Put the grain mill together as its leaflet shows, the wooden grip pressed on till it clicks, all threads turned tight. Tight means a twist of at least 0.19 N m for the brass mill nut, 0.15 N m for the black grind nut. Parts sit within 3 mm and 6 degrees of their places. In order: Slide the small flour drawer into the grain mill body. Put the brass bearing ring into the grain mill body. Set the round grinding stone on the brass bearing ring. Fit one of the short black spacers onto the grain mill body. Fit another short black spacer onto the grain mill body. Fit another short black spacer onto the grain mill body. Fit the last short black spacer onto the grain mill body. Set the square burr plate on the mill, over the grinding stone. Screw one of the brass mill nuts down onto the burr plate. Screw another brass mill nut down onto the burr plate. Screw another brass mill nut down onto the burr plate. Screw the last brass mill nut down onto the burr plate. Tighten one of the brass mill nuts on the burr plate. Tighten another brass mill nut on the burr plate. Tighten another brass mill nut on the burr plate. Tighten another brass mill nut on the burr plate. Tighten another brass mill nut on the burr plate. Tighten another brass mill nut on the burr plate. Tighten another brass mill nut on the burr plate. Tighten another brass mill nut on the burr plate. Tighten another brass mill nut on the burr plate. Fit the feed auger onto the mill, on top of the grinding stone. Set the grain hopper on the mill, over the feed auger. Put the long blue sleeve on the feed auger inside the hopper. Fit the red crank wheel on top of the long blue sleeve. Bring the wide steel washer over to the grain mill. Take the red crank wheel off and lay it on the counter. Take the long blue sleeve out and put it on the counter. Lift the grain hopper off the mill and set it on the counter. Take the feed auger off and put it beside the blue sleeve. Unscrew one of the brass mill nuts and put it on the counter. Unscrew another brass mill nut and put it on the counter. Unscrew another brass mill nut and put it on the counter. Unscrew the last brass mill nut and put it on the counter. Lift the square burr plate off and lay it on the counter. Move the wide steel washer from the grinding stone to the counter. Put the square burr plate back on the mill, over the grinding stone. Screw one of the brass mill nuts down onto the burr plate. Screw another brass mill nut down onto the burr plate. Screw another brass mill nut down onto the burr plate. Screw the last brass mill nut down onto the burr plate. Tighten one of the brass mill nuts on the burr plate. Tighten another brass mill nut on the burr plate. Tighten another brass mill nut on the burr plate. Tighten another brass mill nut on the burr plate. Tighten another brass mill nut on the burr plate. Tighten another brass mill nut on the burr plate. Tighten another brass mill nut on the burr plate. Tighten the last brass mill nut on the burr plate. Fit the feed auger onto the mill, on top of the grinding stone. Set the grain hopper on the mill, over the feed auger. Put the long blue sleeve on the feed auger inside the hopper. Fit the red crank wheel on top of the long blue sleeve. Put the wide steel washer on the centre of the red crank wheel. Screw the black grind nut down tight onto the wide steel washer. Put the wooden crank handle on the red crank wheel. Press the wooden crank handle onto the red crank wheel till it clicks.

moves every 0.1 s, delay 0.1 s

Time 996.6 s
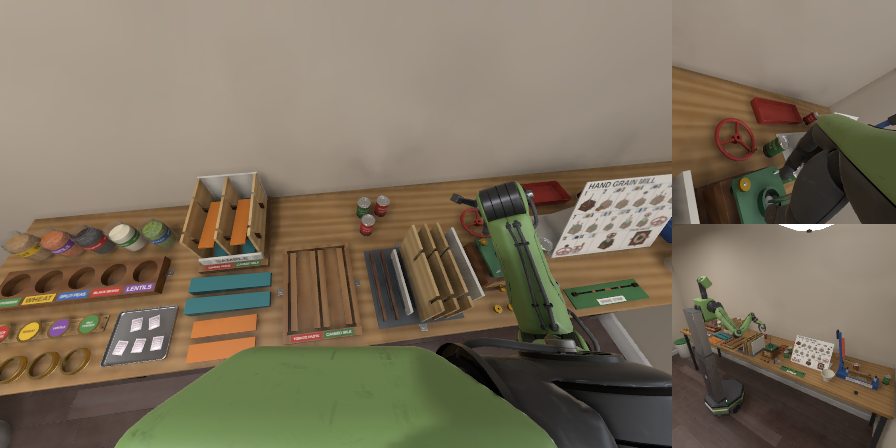C558 R611635332524596485570493571017t516524624i515570625m507543574r490540566e599615253 E500558

R528542517497497500500i499502500
R528542512497498501500m500500501r500500501
R526541509497498501500
R521535505498498500500
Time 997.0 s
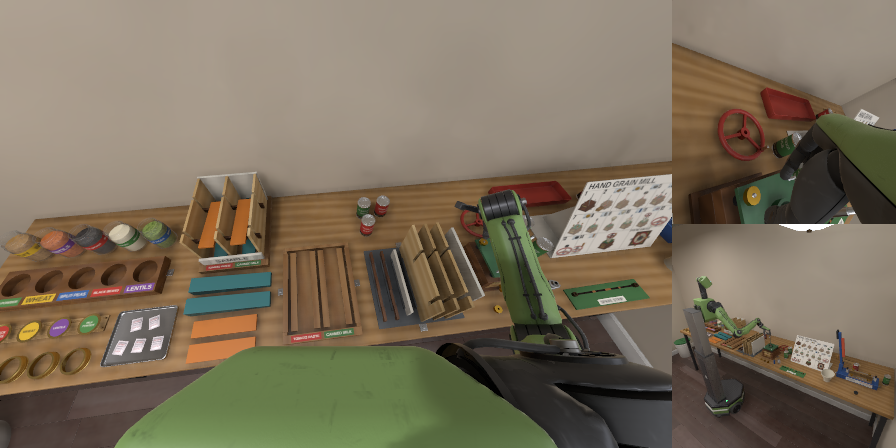C558 R623652339523595481568498574019t515523625i515570625m506543574r490540567e597616256 E500558

R515527502499498500500
R508515500
hold
R500500500500500500500
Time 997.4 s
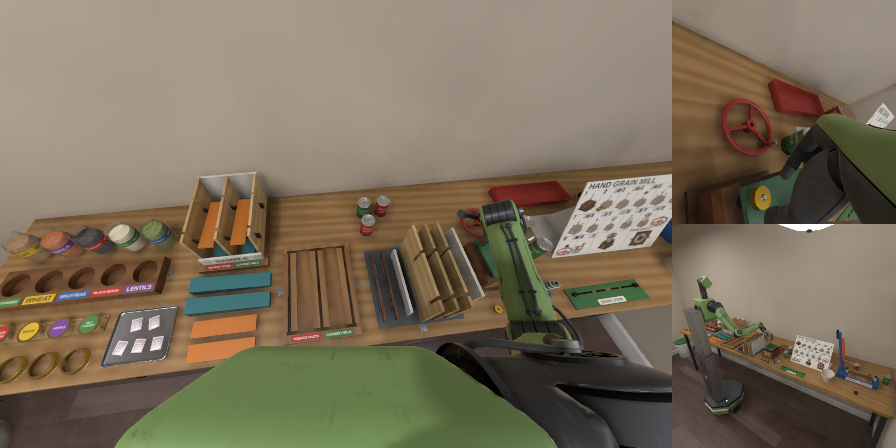C558 R628662340523595480566500575019t515523625i515571625m506543574r490540567e596617257 E500558

hold
hold
R501502500502505502500
R501504499504511504500
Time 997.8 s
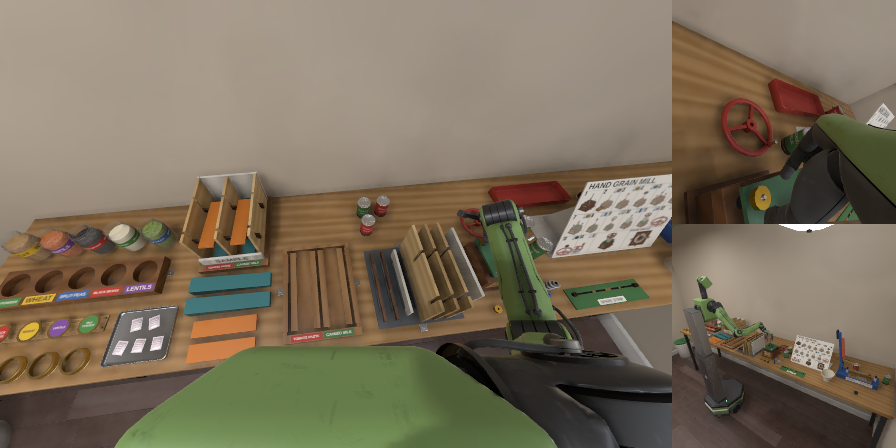C558 R628662340523595480566500575019t515523625i515571625m506543574r490540567e596617257 E500558

R501506499505514505500
R501507499506515505500
R501508499507515505500
R502508499507515504500
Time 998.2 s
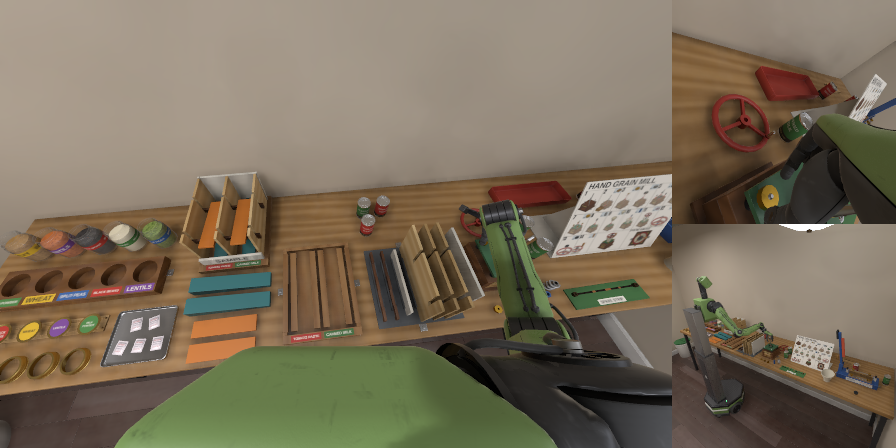C558 R628665339512598484580500560019t515523625i515571625m506543574r490540567e595617258 E500558

R502507499507514504500
R501507499507513504500
R500506498506510503500
R500505498504508502500
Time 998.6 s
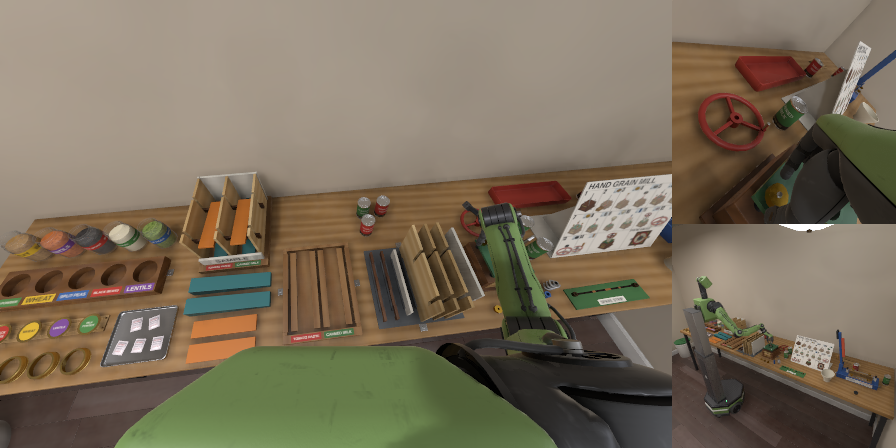C558 R628669339503600493591500541019t515523625i515571625m506543574r490540567e595617258 E500558

R500502499502504501500
hold
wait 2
Rt500507499i500496500
hold
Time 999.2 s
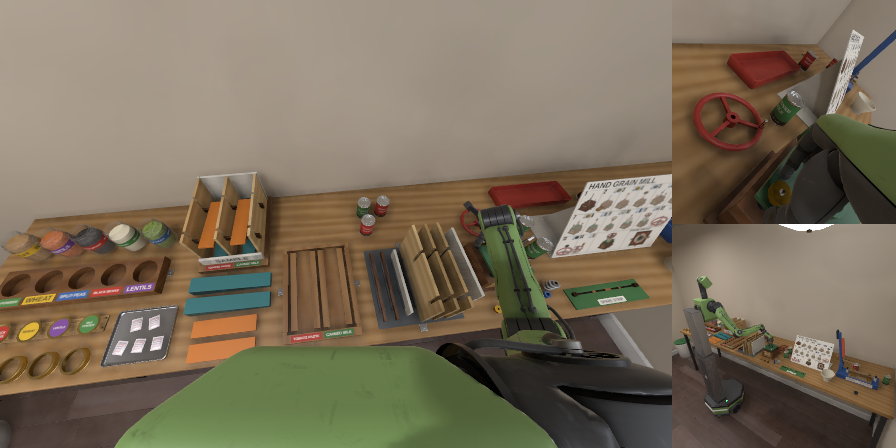C558 R628669339502600495592500538019t515523625i515571625m506543574r490540567e594617258 E500558

Rt500507500i500496500
Rt500499500i500496500
Ri500496500
Ri500496500
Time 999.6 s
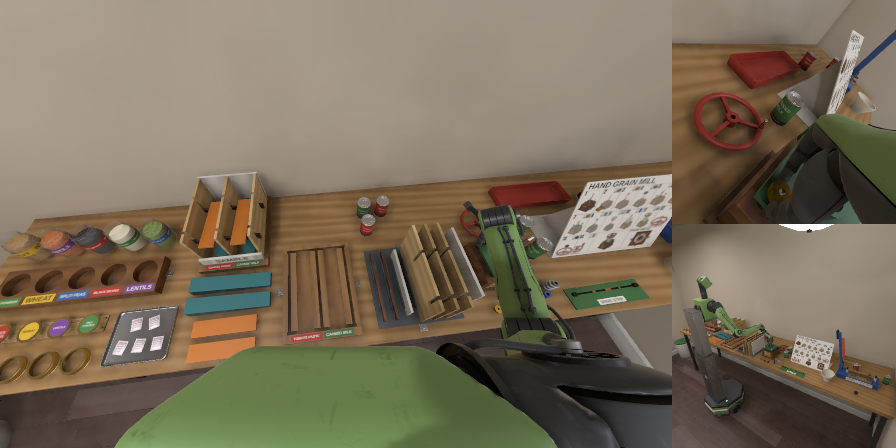C558 R628669339502600495592500538012t515527624i515565625m506543574r490540567e595618258 E500558

Ri500495500
R500500500t501505499i501495499r500500499
Rt502518495i503484494m500500497r500500497
Rt503525492i504478491
R499500500499497499500m500500497r500500497
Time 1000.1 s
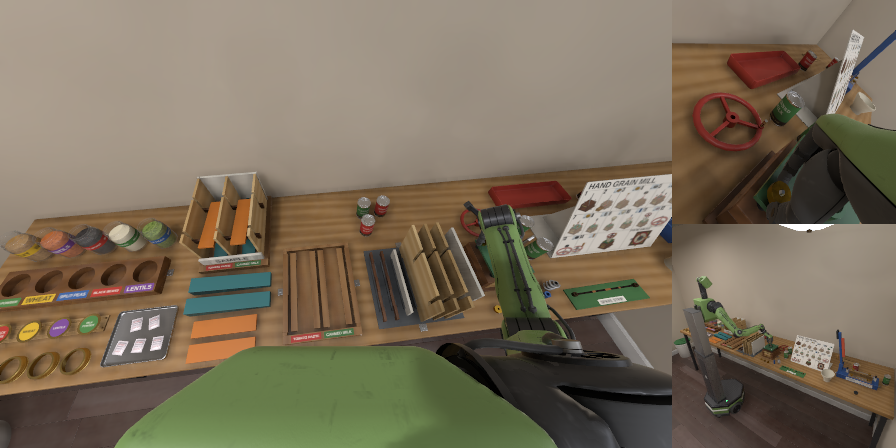C558 R629669339502600495592500538010t515528624i516562625m506543574r490540565e594617258 E500558

R499500501496490498500t502515496i502486495m500500497r500500497
R499499501493485496500t502514496i502487495m500500497r500500497
R499500501492483496500i502487496m500500497r500500497
R498500501493482495500t500514496m500500497r500500497
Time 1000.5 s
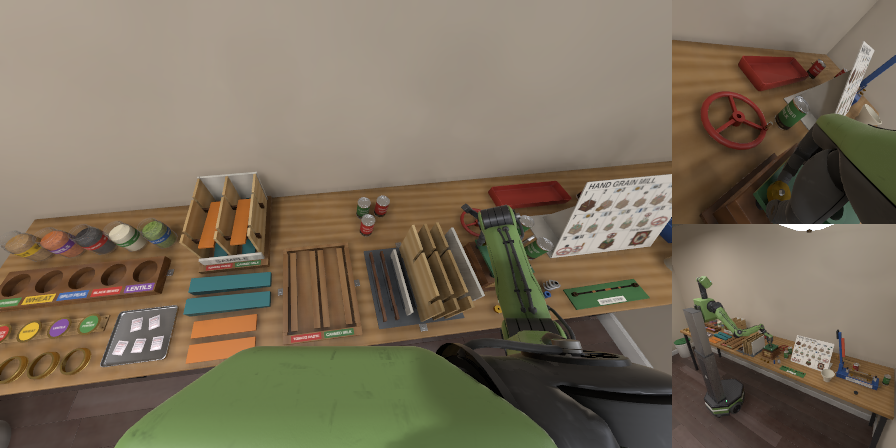C558 R629669339506599490587500549009t516529624i516562625m507543570r490540561e595618258 E500558

R498500501494482495500
R498500501494483495500t498515496i502484495m500500497r500501497
R498500501494483495500t498518494i503481493m500500497
R498501501494482494500t497521493i504478491
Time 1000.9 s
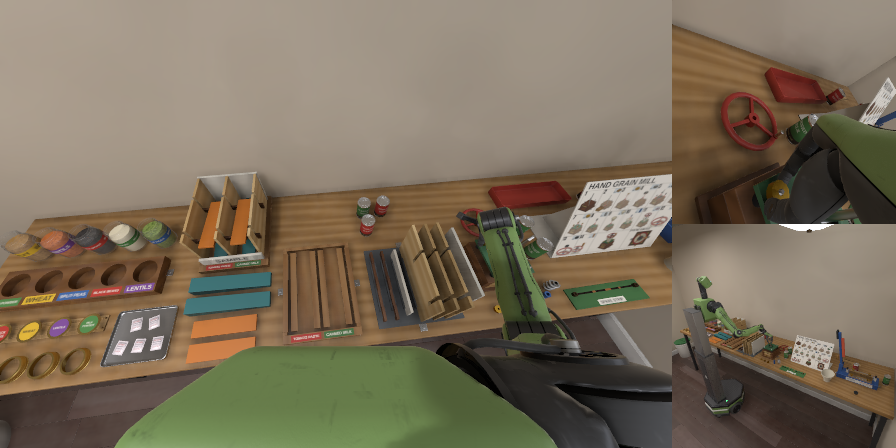C558 R628669339518597482570500571008t518530624i515562625m507544566r490541557e595618256 E500558

R498501501495482494500t497524491i505474489m500501498r500501499
R498501500496482493500t498527489i506472487
R498501500496482493500t498531487i506470485m500501499r499502499
R498501500496483493500
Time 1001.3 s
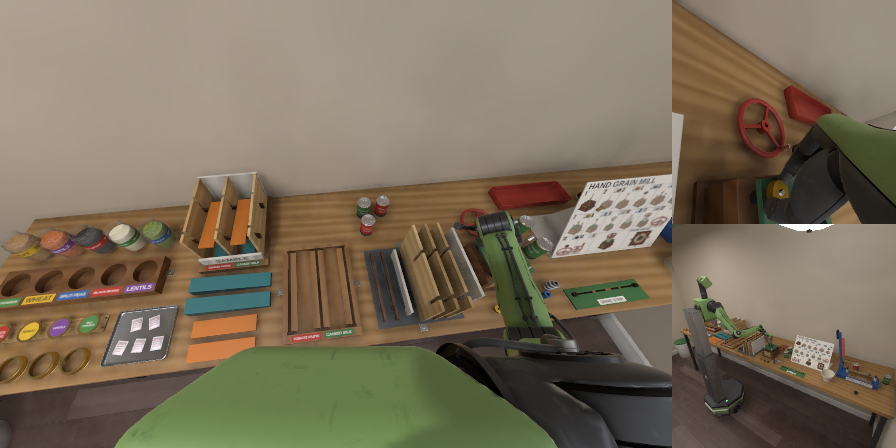C558 R628669339530594482552500585008t518530624i515562625m507544563r490542556e595618253 E500558

R498501500497483493500
R498501499497483492500t498530487
R498501499498483492500
R499501499499486494500
